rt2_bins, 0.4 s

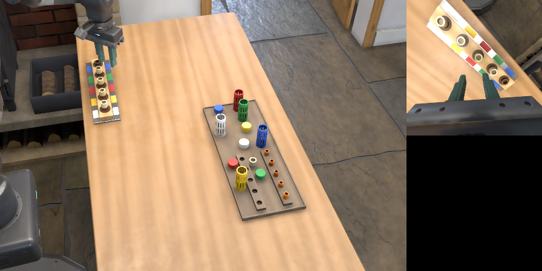R 438 389 104, 0 0 -100, -72 69 0, 33. Base. Camera 360 -895 1040, 20 68 -71, 96 -28 0

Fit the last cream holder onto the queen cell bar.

0 171 67 136 128 128 132 179 128 128 128
